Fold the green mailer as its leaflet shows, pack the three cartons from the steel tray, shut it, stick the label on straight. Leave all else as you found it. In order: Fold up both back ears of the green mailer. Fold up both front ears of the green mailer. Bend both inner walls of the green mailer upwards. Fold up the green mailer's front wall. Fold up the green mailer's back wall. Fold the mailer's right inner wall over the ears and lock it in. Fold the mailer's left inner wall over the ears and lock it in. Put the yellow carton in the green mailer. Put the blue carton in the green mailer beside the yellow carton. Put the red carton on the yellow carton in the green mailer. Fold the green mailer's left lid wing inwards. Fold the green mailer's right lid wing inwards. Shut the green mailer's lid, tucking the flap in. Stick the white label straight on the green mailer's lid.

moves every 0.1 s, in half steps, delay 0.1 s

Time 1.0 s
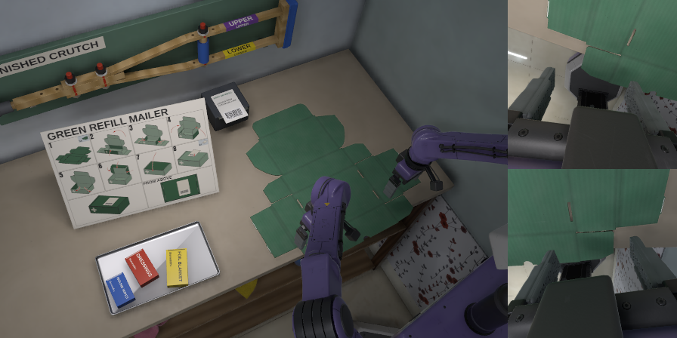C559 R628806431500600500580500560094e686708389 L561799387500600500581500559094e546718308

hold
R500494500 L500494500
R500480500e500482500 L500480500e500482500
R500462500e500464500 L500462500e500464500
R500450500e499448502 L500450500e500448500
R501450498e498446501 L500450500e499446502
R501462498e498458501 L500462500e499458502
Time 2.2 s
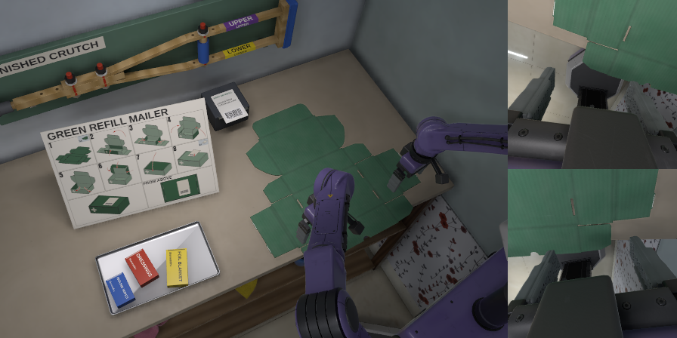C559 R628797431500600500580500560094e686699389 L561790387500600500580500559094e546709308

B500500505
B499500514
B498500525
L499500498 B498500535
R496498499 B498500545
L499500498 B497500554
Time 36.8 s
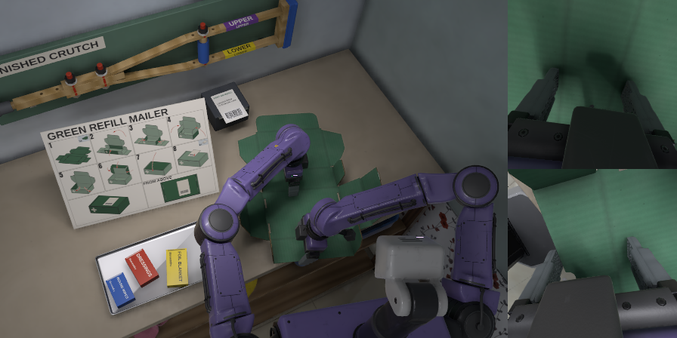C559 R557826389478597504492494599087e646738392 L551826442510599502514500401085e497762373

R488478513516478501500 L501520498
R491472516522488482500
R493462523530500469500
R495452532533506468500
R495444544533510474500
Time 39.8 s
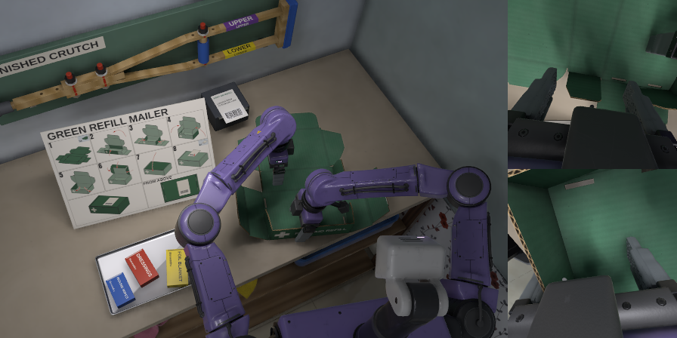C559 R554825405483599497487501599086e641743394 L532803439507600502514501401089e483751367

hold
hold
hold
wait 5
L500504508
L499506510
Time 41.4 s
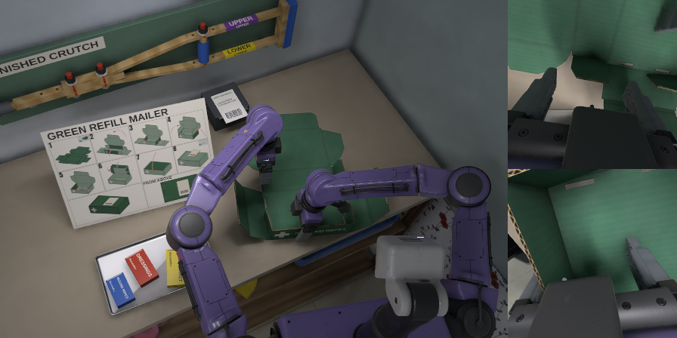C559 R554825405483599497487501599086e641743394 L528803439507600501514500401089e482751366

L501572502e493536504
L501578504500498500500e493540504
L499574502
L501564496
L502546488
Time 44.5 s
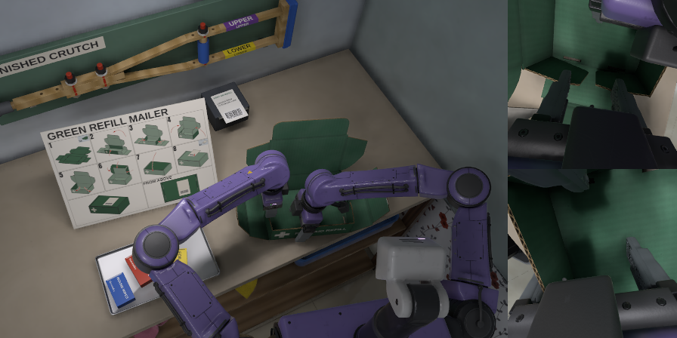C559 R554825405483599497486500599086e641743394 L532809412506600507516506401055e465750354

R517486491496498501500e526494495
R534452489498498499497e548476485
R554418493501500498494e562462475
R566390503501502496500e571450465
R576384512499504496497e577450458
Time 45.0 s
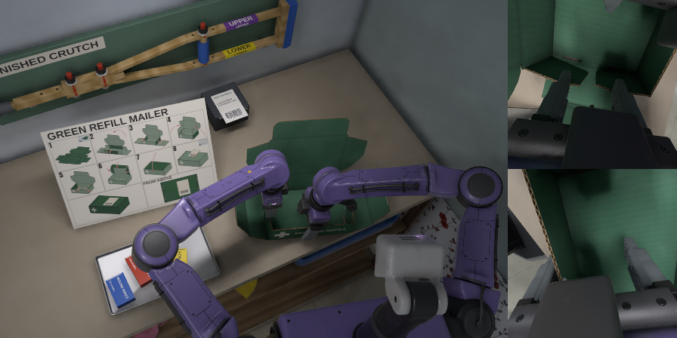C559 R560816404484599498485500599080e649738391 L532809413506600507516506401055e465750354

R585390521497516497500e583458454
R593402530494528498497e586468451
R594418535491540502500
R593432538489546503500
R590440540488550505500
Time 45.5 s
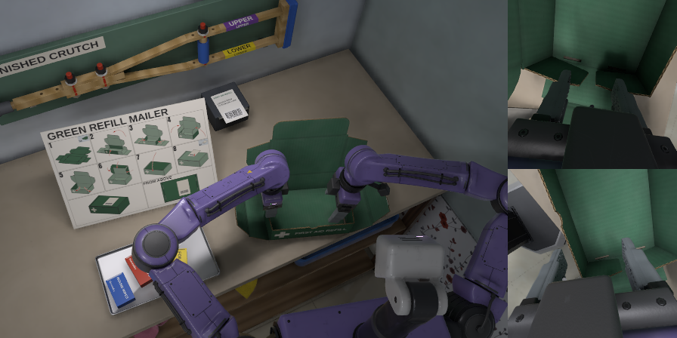C559 R578797409483599498503503600074e665732382 L532809413506600507516506401055e465750354

R590446542488552505496
R588452539488552507500
R585462536485550508500e562514462
R580476532482548511500e560524466
R577488529481546513500e557532469
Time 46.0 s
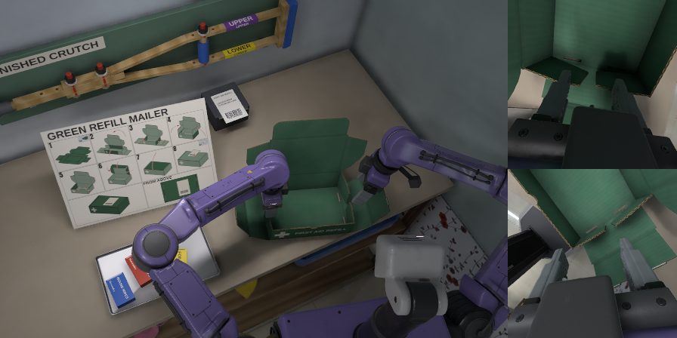C559 R595788416477597496536513593070e678733374 L532809413506600507516506401055e465750354

R571498528481546515500
R570504525480544517497
R568506525478544518500
R568508525478544518500
R568508525478544518500
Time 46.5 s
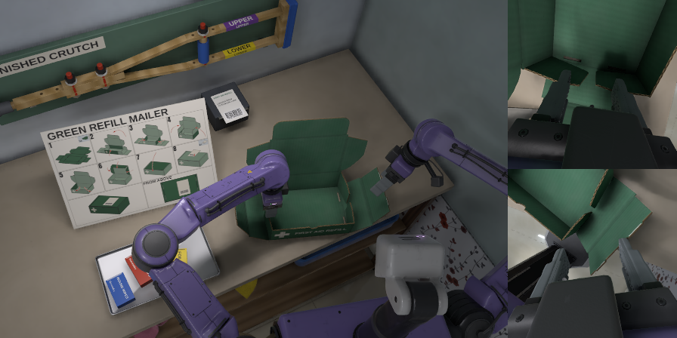C559 R608788421464593491559530575067e688740367 L532809413506600507516506401055e465750354

R566510524478544518500
R564512523477544520500
R558520522477544520493
R551534519475542520500
R542550515473540519493
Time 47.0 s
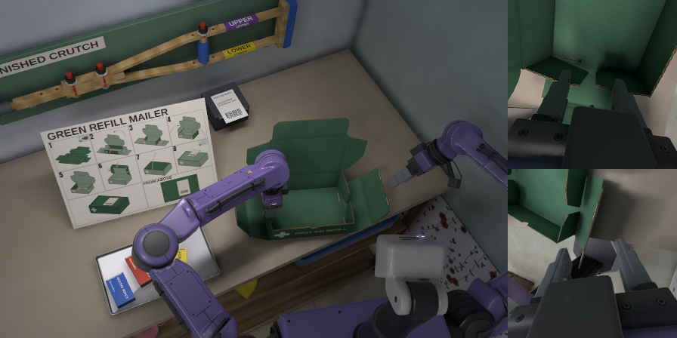C559 R621791425449586491572548549060e696748361 L532809413506600507516506401055e465750354

R530570511471538520500
R523582507470536522493
R515592505468536522500
R513588504471534520500
R510566503477526514500
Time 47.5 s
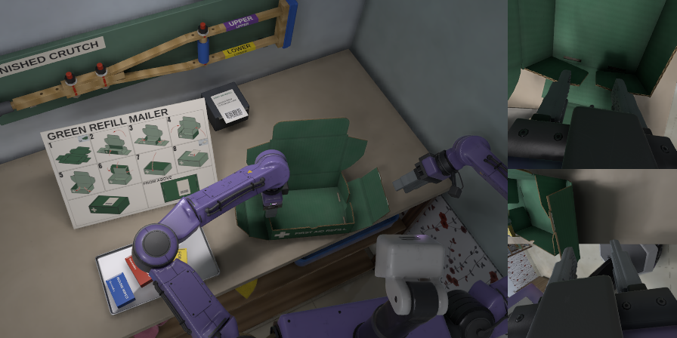C559 R625806426435575489573566520046e699756358 L532809413506600507516506401055e465750354

R505540504
R501516502
hold
hold
Re503510497
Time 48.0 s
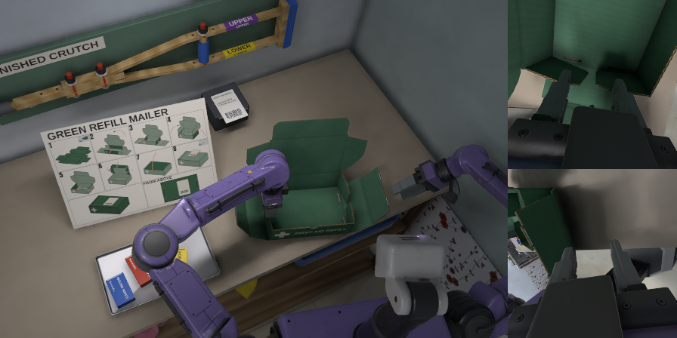C559 R626810427431572489571569511046e699758358 L532809413506600507516506401055e465750354

hold
Re506522495
hold
Re505526497
hold
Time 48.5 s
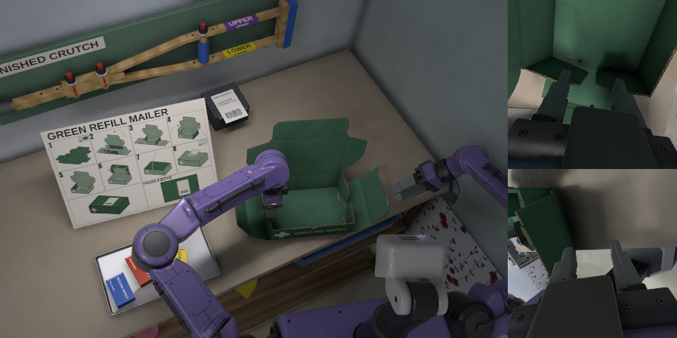C559 R626810426431572489571569511046e700761358 L532809413506600507516506401055e465750354

Re504524499
hold
hold
hold
hold
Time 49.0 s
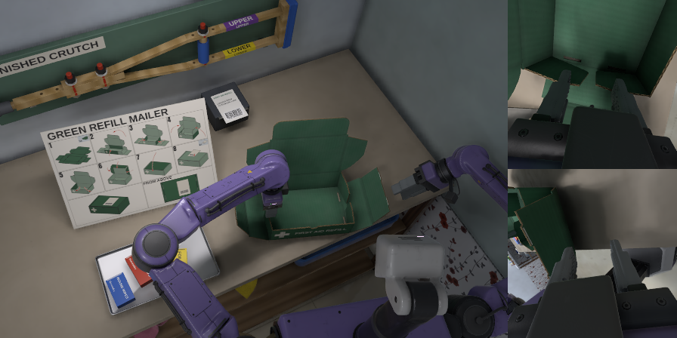C559 R626810426432572489571569511046e700764357 L532809413506600507516506401055e465750354

hold
R472520496499500510500
R445534490498500520500
R419534484496500526500
R411516484496502526504
R408492485496502522500
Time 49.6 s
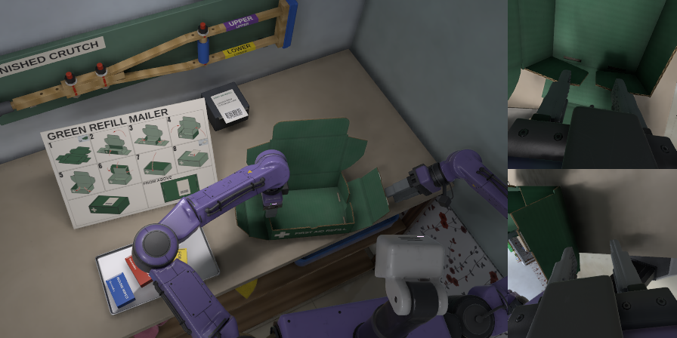C559 R618814425425565488564576510047e699765359 L532809413506600507516506401055e465750354

R410476486497500518508
R414468489498500514500
R417470490499500510514
R426478490501500498500
R431484492503500484500
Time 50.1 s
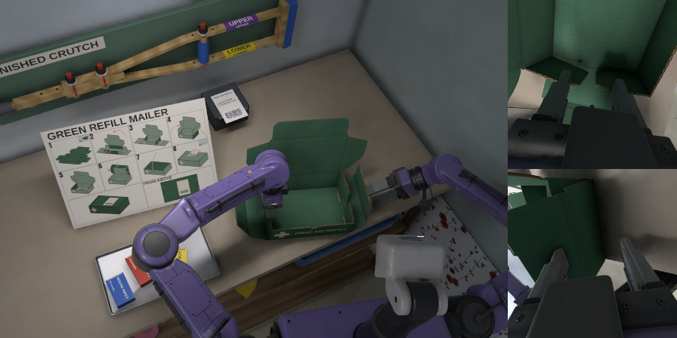C559 R601810422419557488556582509072e696763364 L532809413506600507516506401055e465750354

R438492492505500470500
R442498493505500462494
R450508493505500456500
R459514496506500452492e450452550
R467520498509500450500
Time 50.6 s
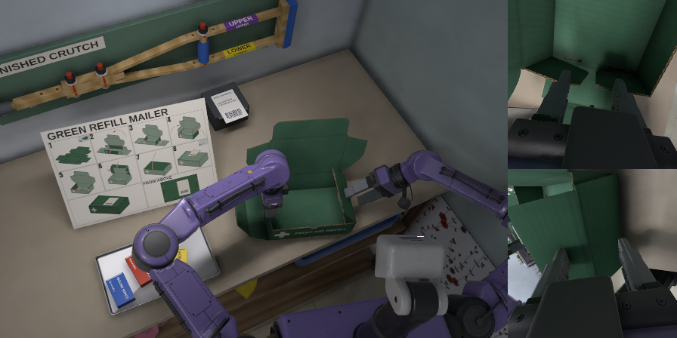C559 R590809420432573489572569511058e689755373 L532809413506600507516506401055e465750354

R475524499511502449500
R479524500515504450500
R483526501517504451500
R488526505523506453500
R493528508526506456494
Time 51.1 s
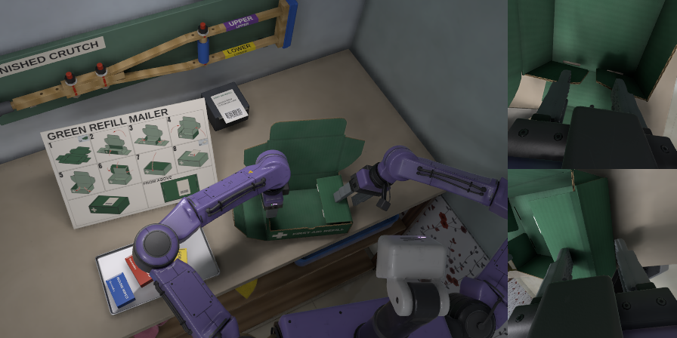C559 R586811420459591498590541514058e678744380 L533809412506600507516506401055e465750354

R497530510530506457500e440448520
R502528513532506457495e438450517
R504532514534506458500e435452516
R509536517535504458495e427452514
R510538522537504459500e425454513
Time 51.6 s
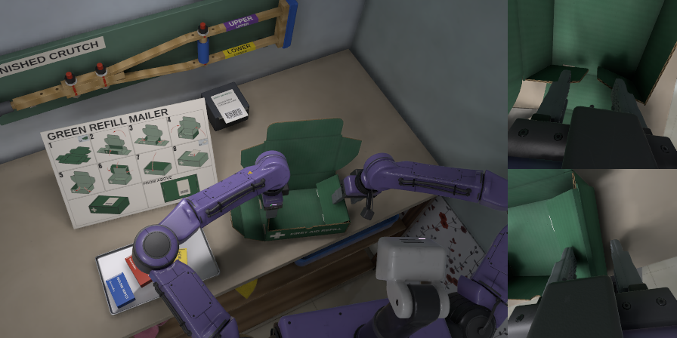C559 R585811420482597519598515516043e669734381 L532809412506600508516507401055e465750354

R515542525538502457495e421456512
R517544528540502458500e419462513
R521546527541500460496e417466511
R524546532541498460500
R528546531539496462465 L501518511498502501500
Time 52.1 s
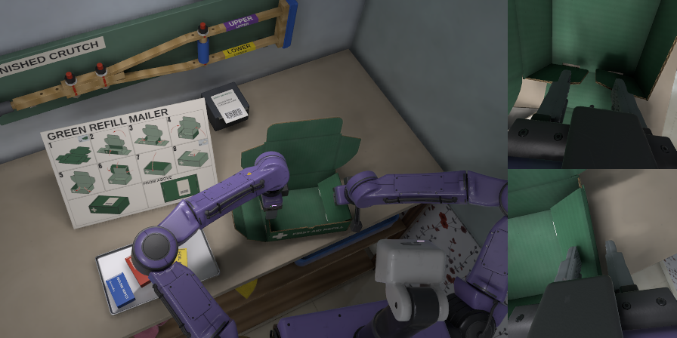C559 R586809421502590544598490516035e657724380 L532809411506600507516506402055e465750354

R525548528526498470500
hold
R522548523507504485500
hold
hold
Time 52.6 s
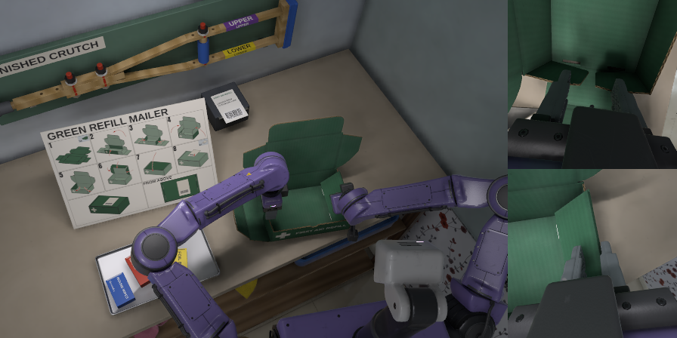C559 R586809422510581558596476517024e651721380 L532809411506600507516506401055e466750354

R522548523
hold
hold
hold
hold
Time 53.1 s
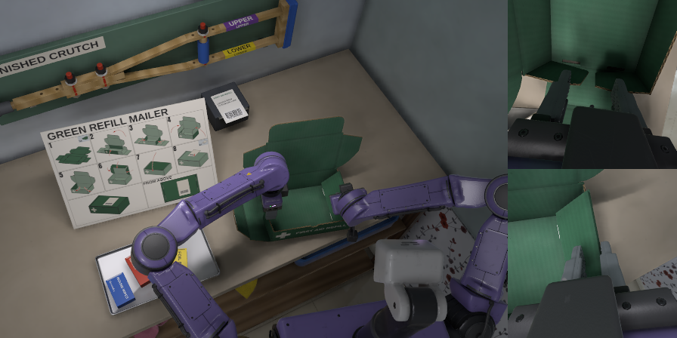C559 R587809423511580559595474517023e650721380 L532809411507600507516506401055e466750354

R519548520 L499518510
hold
hold
hold
hold
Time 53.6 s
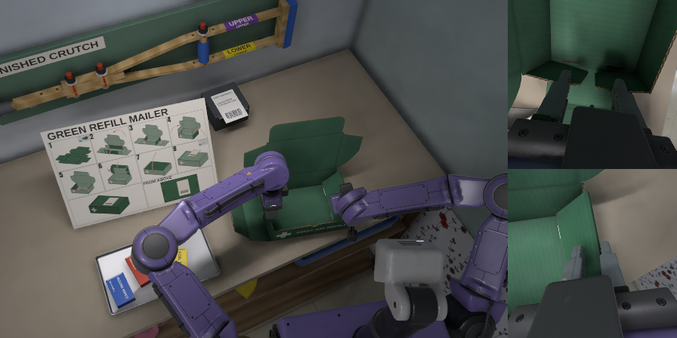C559 R587809423512580559595473517023e650720380 L532809411507600507516506401055e466750354

hold
hold
hold
hold
R517548520496504501500
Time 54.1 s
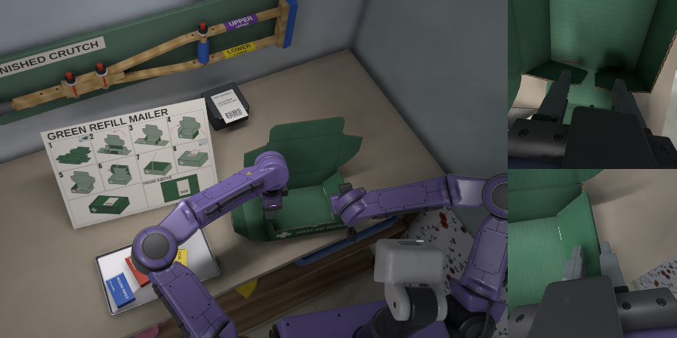C559 R587809423513579559595473516022e649720380 L532809411507600507516506401055e466750354

R519550520493504508500
R520550518492504519500
R520550518489502528500
R520552518488502532500
R518554518488502532500e575552508
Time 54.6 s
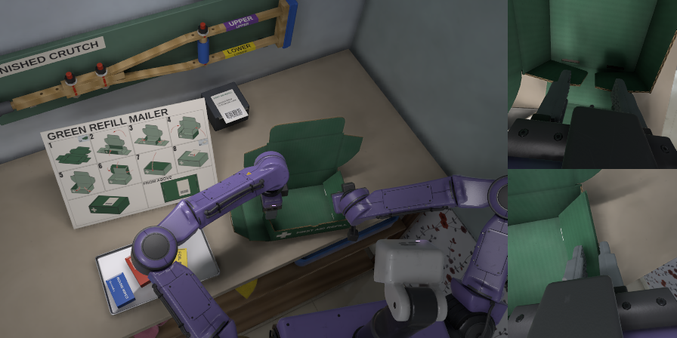C559 R587809423505581558597482516019e657722379 L532809411507600507516506401055e466750354

R518554518489502530500
R515554519491502522500
R515552519
hold
hold
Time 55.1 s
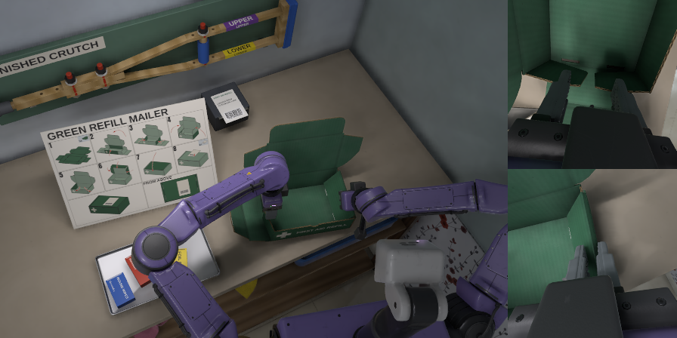C559 R587809423490583556599501517015e667727378 L532809411506600507516505401055e466750354

hold
R512544514 L501502511
R511540512 L501488511
R508534509 L499484510500496500500
R505530506 L499486510500492500518
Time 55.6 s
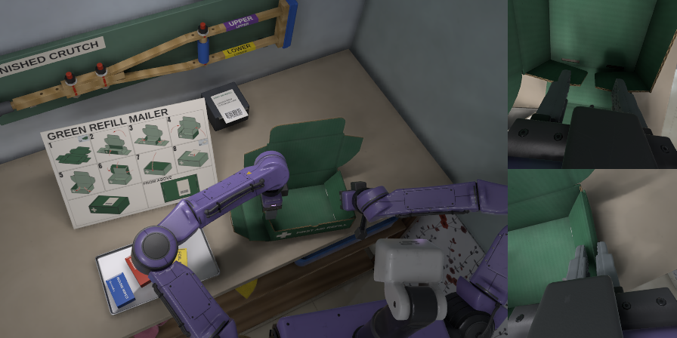C559 R588809423490583556599501516015e667727377 L532808411506600506516505401056e466749354

R502524501 L500494506500486500500
R499520498 L501500504500486500530
L499514502
R499520498492502500510 L499528502500494500500
R496520505483496507500 L498532501
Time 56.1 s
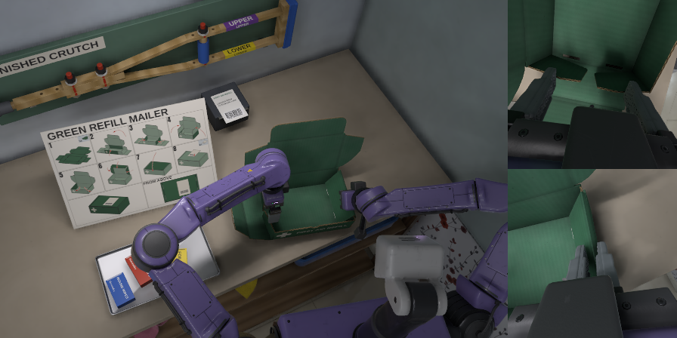C559 R588810423491583556599500516018e666726378 L532807412506600507523505403091e465748353

R495514515475492515507 L498526501
R496508522468486524500 L500526500
R494504525464484529510 L501526498498500501494e498518506
R494504521463484526500 L501528498e498520506
R492506512460486523508 L499526498498500499494e497516503
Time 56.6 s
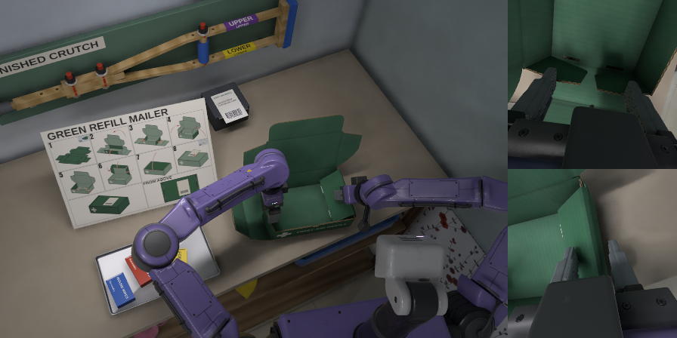C559 R587812425478589539597515521042e673734378 L532809412506600505524504403084e466749354

R493508504456486516500 L499526496
R491510495455486511507 L499526498498502499495
R490512491453486509500
R489510488456486508500
R492508491467490507500
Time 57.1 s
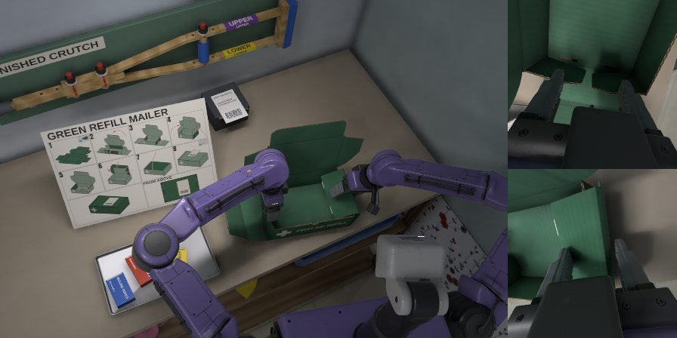C559 R585813425467594509592531523057e674740381 L532809411507600504524502403072e466749354

hold
R496504499491498502500
hold
hold
hold
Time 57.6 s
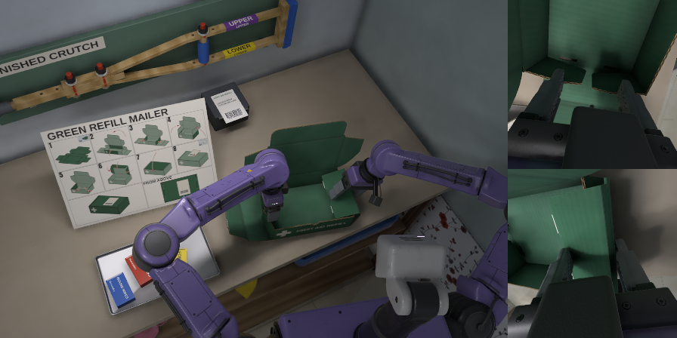C559 R585813424464593497591535522057e673742382 L532809411506600504524502403072e466749354

R498508506510502488500e489492503
R498512512520504477494
R499514516531504467500
R502516520534504464489 L498524499500500500500
R506516521538504463500
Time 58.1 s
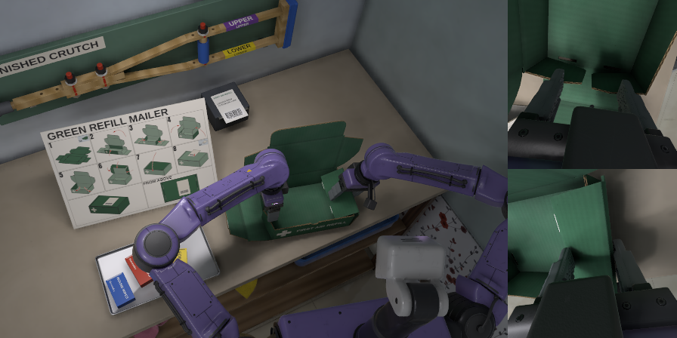C559 R584814425476597509595522524051e668737383 L532809411507600504524502403072e466750354

R510518522541504462490
R513520525544504463491e440450499
R517518528546504464490e438452498
R517514526548502466493e439456496 L500524500
R514502523549500469495e440454492
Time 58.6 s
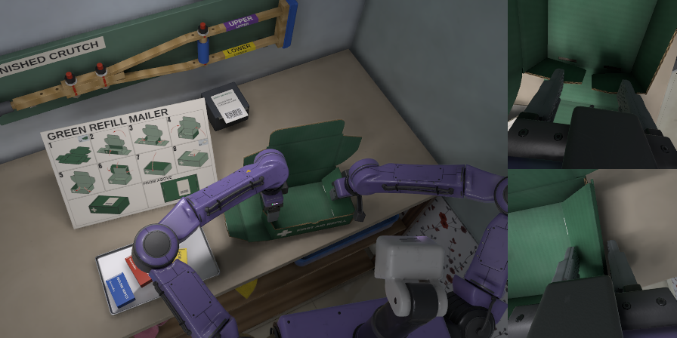C559 R586816428496594534597495525037e658728383 L532809411507600504525502403072e466749354

R511496518548496471500
R509496517543494473500
R506498514531496480500
hold
hold
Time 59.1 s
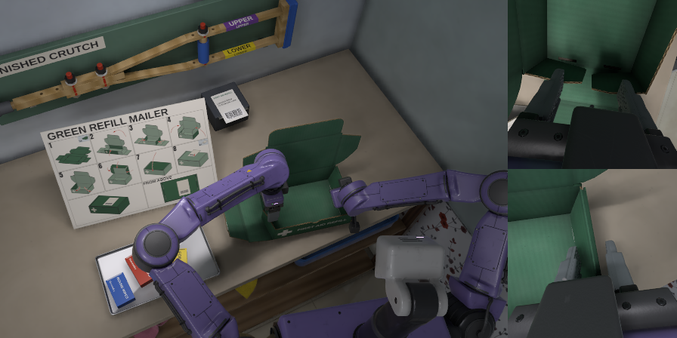C559 R587815430509581557593473523035e648722381 L532809411507600504525502403072e466749354

R502502507502500499465
hold
hold
hold
hold
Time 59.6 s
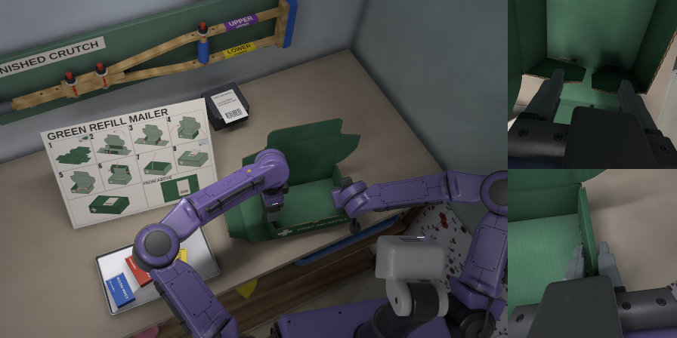C559 R587815430507581558594475524018e650722381 L532810411507600504525502403072e466749354

R502506507501502504500
R502506507498502514500
R502508507496502522500
R504508507494504525500
R507506506494504527500
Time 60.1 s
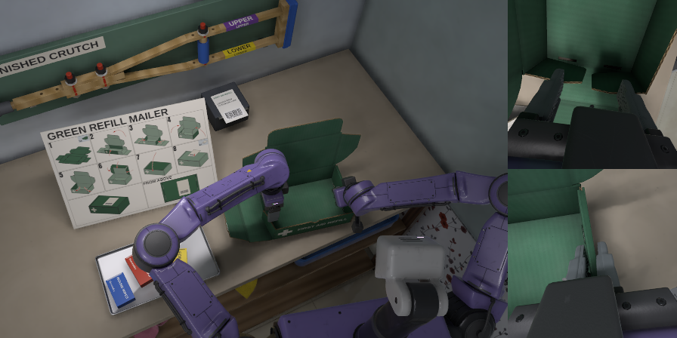C559 R587815430496584555596487526014e657724380 L533809411507600504525502403072e466749354

R507506506494504525500
R507504506497502518500e545522495
hold
R508500509501502504500
hold
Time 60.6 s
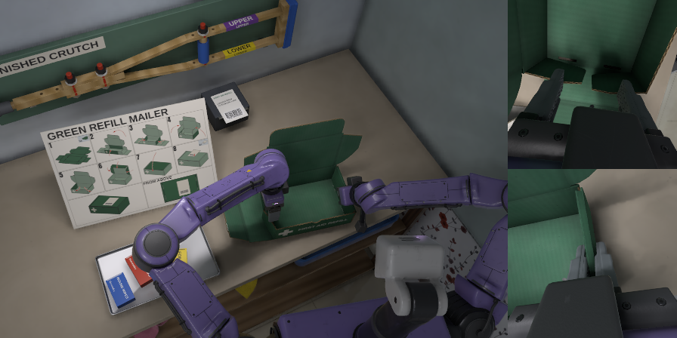C559 R587816430487584553597499525012e664727380 L533809411508600504525502403072e466749354

hold
hold
R507514511506502495508
R507526511510502486500
R507538512516502482500
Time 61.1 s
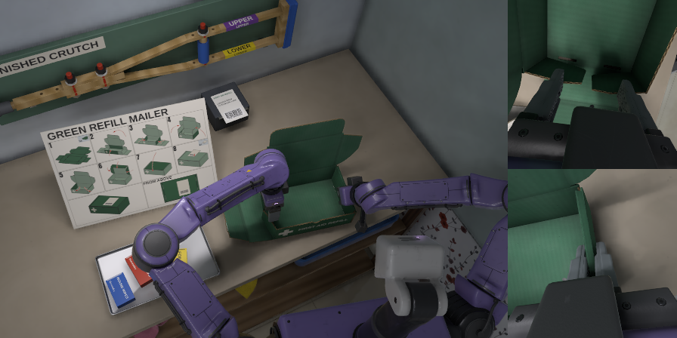C559 R587816430488583554597498525013e663727380 L533809411507600504525502403073e466750354

R505544512517500478500
R503554511514500481508
R503560509512502487500 L496524501
R503564509507502490508
R503568509507504490500
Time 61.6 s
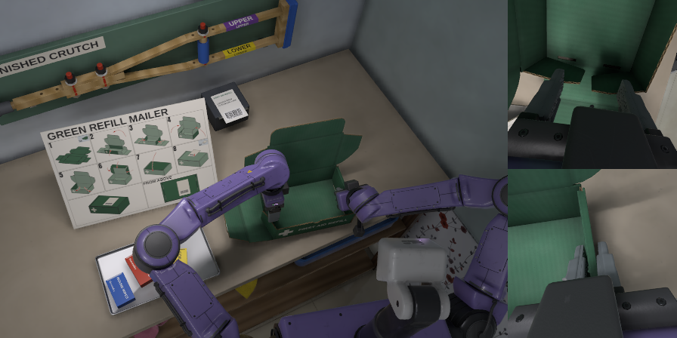C559 R588818430495578562596486525018e656726382 L533809411507600504525502403072e466750354

R503558509504504493508
R503556509
R502544509501504496508
R502544509500504494500
hold
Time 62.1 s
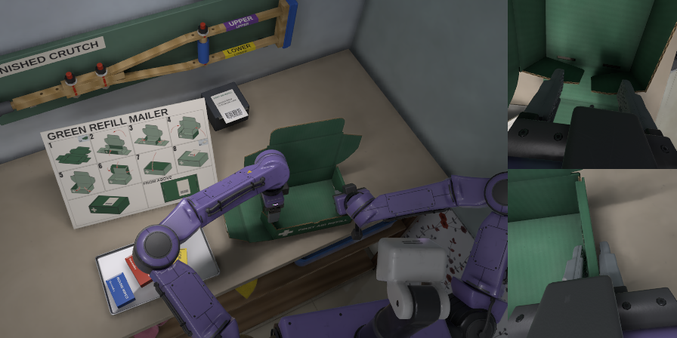C559 R588821430496577563595484525020e654727383 L533809411507600504524502403072e466750354

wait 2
R501526511 L502524507500498500500
R502518509 L508524509500494500500
R502516509 L514522510500488500500
L517516512498486499497
L512478514498490499500
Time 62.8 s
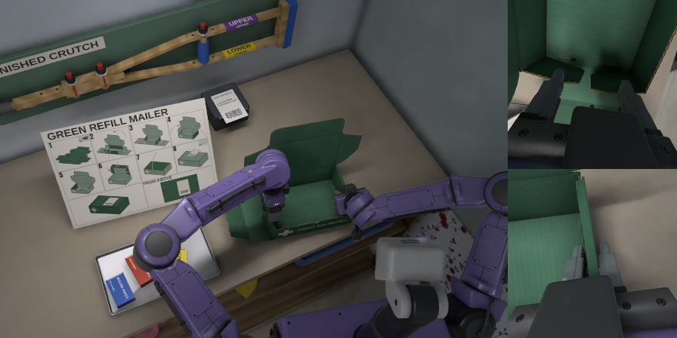C559 R588821430496577563595484526020e654727383 L534809411506600504528502404070e467749355

L502438515497494497500e507472496
R502516509 L486412511498484491500e495464482
L476408503498472487500e480468469
L468428497496460484500
L464446493496454484497
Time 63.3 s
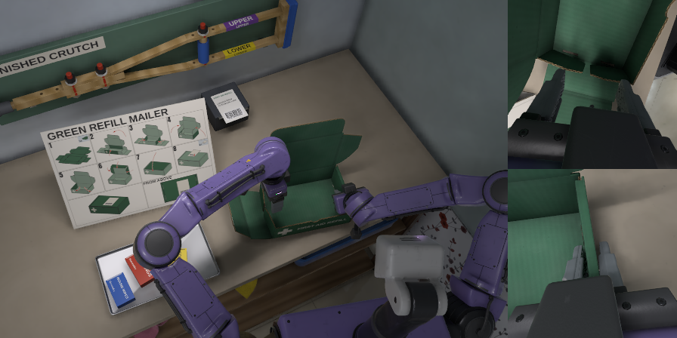C559 R588821431497578563596484525020e654726383 L532796412511599503541498409069e466743352

L462458493494452484500
L461466492494450484500
L455474491493452483500
R503514505 L451480489491452481500
L447488488490454478500e455516447
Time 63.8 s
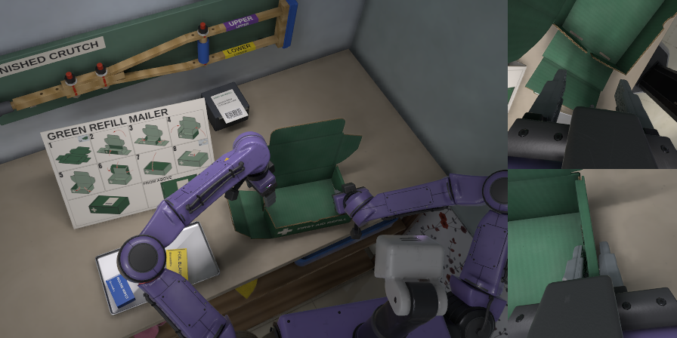C559 R588821431497578562595484525020e654726383 L524789410521598505567489427066e459741343

L443496487490454476500e453528446
L441502487489456476500
L440506484489456476500
L438508483487456475500
L438508485489456476500
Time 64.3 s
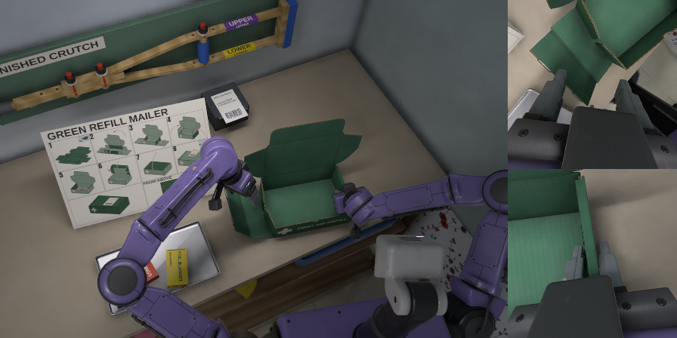C559 R588821431497578562595484525020e654726383 L512788407535593507583472451066e450746332

L438508485489456476500
L438510485487458475500
L441514487487458473500
L445520490485458473494
L451534489485458473500
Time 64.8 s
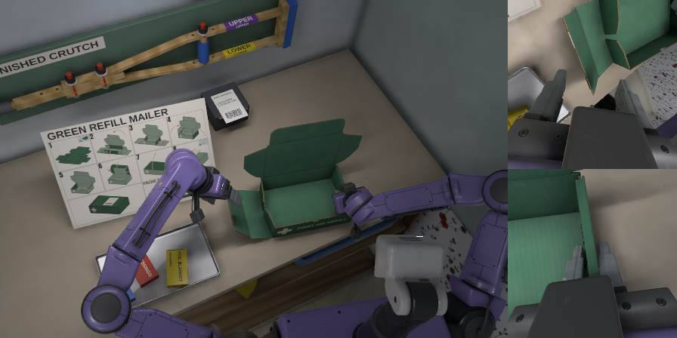C559 R588821431497578562595484525020e654726383 L501790404548587512587455479060e444752320

L459548492483460472493
L466566494482462470500
L474578496480464469493
L478584497481464467500
L480584496482466470500
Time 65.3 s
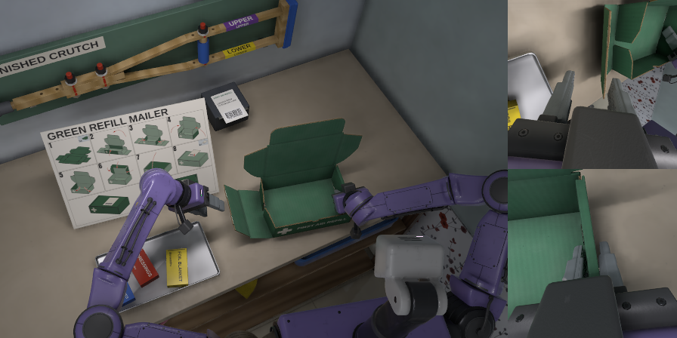C559 R588821431497578562595484525020e654726383 L494802402561577516577437507046e442759312

L486564498488476478500
L492538500493486488500
hold
hold
hold
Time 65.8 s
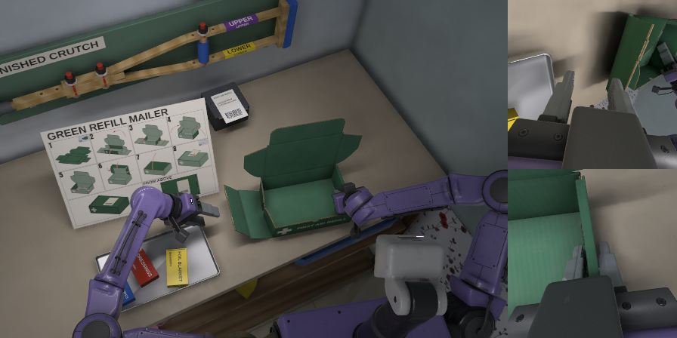C559 R588821431497578562596484525020e654726383 L492810401567572519569430519046e441762309

hold
hold
L499500502
L502498501
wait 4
L528516517500500492500
